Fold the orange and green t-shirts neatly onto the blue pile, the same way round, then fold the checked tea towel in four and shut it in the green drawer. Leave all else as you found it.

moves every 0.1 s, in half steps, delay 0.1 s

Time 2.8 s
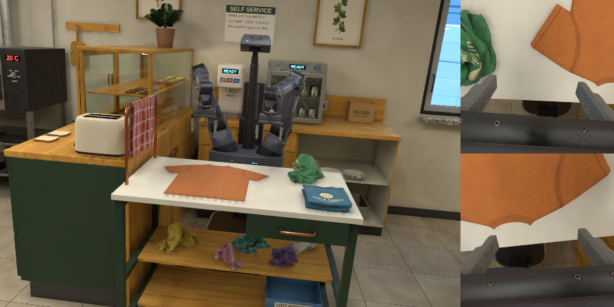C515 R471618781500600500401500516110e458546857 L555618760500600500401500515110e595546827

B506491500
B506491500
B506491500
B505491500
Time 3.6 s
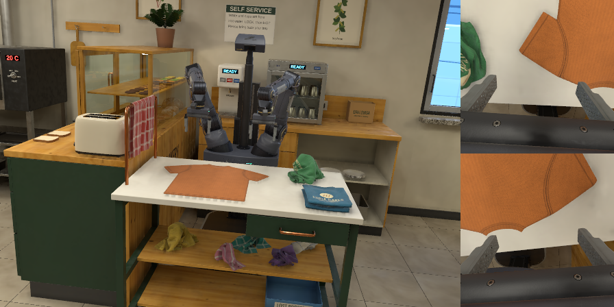C515 R463618778500600500401500516110e450546854 L547618756500600500401500515110e587546823

B505493500
B504493500
B504494500
B504495500
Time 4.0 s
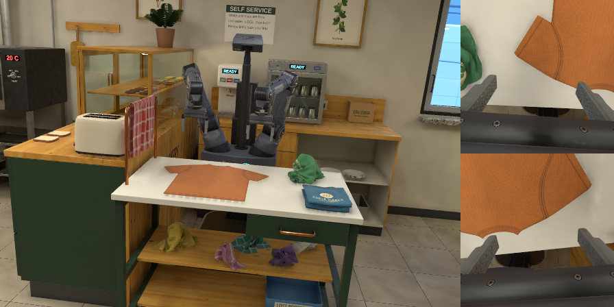C515 R459619776500600500401500516110e447546853 L544618755500600500401500515110e584546822

B503495500
B503496500
B502496500
B502497500
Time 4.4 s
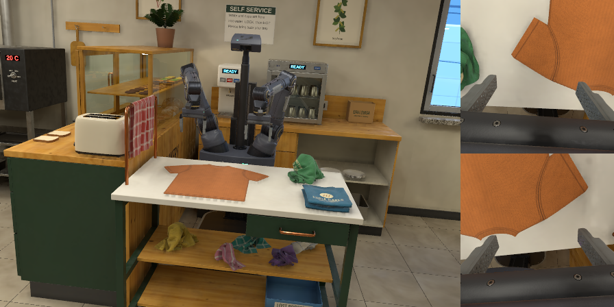C515 R457618775500600500401500516110e444546851 L542618754500600500401500515110e581546821

hold
B501499500
hold
hold
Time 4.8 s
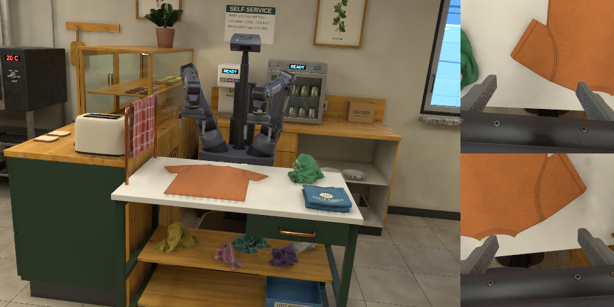C515 R456618775500600500401500515110e443546851 L541618753500600500401500515110e580546820

hold
hold
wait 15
R492492529 L508534494500514500483
R480486557 L514568487500530500465
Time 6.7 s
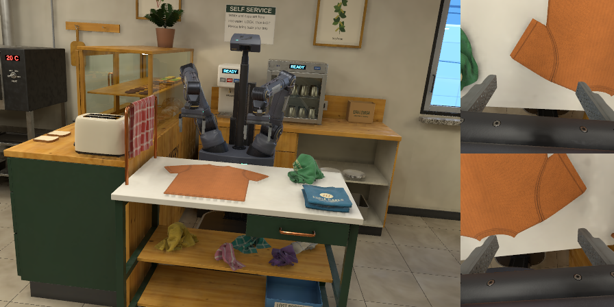C515 R456618775500600500401500515110e443546851 L541619753500600500401500516110e580546820

R476482568 L517582486500536500500
R476484568 L517582484500536500460
R477484566 L518582482500536500463
R477484566 L515582484499536502460
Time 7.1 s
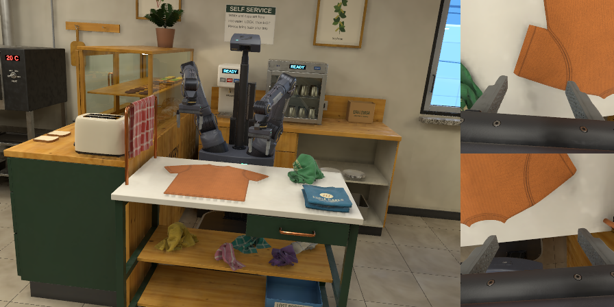C515 R451615790500600500401500515110e443544865 L545637749500600501409500542073e581549814

R477482566 L517582484498536501500
R478484562 L517578486498532499500
R487490538500500500500 L509560492500518500500
L503544497
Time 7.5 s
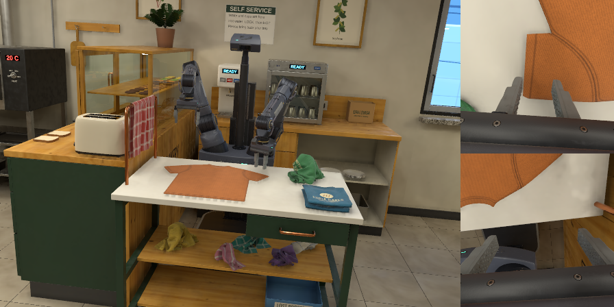C515 R446612803500600500401500515110e444543880 L548655746500600500422500563040e581555806

L500538500
L501536502
L501520502
hold
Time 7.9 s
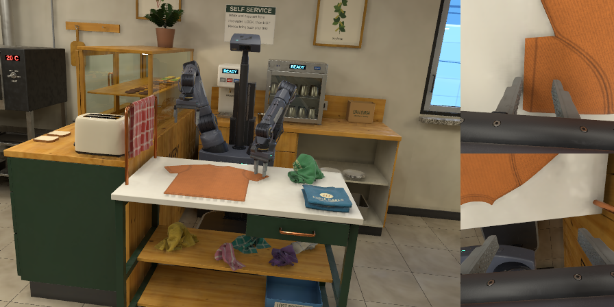C515 R446612803500600500401500515110e444544881 L548663746500600501423500563040e580559801

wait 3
R501498502
R501498504 L501496502
L501496502500502500500
hold
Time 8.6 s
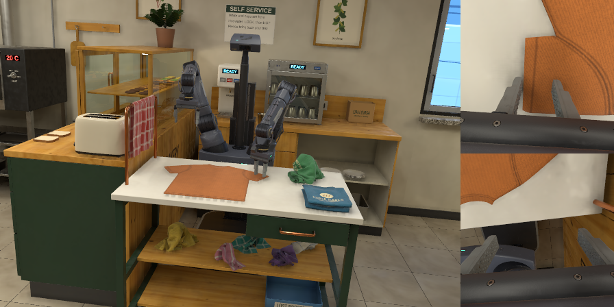C515 R446612803500600500401500515110e444544881 L548663746500600500423500563040e580558801

L499500502
hold
L499502502
L499508502
L501512502
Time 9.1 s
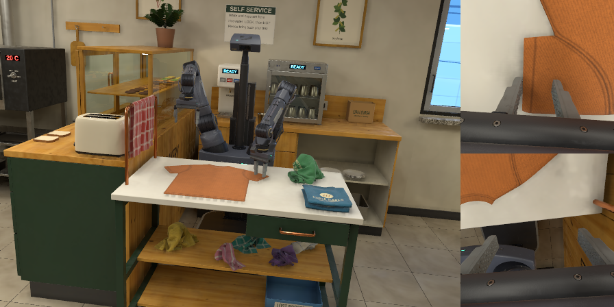C515 R446612803500600500401500515110e444544881 L548664746500600500423500564040e579559801

L501514502
L499514504
L499514504
L499510502
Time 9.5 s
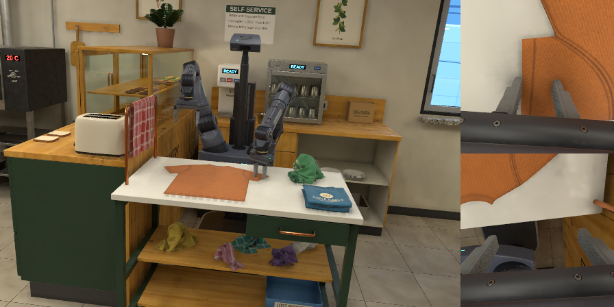C515 R446612803500600500401500515110e444543881 L548666746500600500423500564040e579560800

hold
hold
L499508504
L499504504499500502494
hold
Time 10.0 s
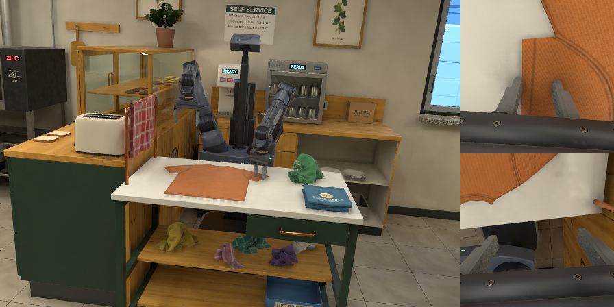C515 R446612803500600500401500515110e444544881 L548666746500600500423500564040e579560799

L498504506500500500490
L496504507
L496504505502500501490
L498504506
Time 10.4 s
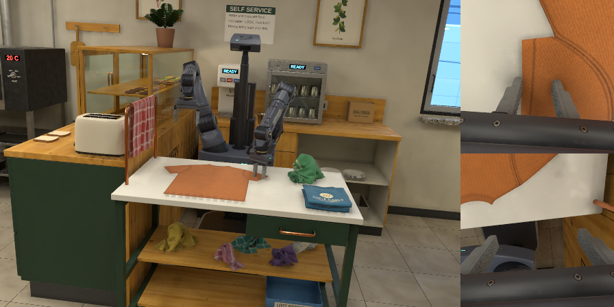C515 R446612803500600500401500515110e444544881 L547666746500600499423501564040e579559800

L498504506
L496504505500500500490
L496504505500500500490
L498504506500500500490
